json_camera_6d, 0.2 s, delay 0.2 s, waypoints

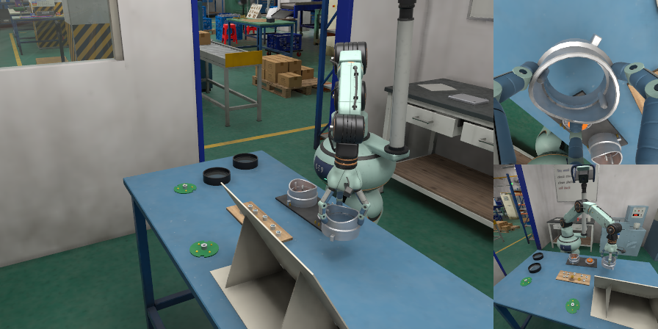R 264 140 1229, 1 92 39, -81 -22 54, 92, tips 0 -55 146, 46 26 146, -47 27 146. Base. Camera 749, 0 -92 -39
{"arm": {"position": [0.264, 0.140, 1.229], "rotation": [-0.584, 0.320, -0.746, -0.812, -0.220, 0.541], "gripper": 0.092, "thumb": [0.000, -0.055, 0.146], "index": [0.046, 0.026, 0.146], "middle": [-0.047, 0.027, 0.146]}, "base": [0.000, 0.000, 0.000]}

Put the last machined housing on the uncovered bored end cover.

{"arm": {"position": [0.284, 0.092, 1.317], "rotation": [-0.741, 0.274, -0.613, -0.671, -0.283, 0.685], "gripper": 0.077, "thumb": [0.000, -0.032, 0.144], "index": [0.016, 0.010, 0.139], "middle": [-0.016, 0.010, 0.140]}, "base": [0.000, 0.000, 0.000]}
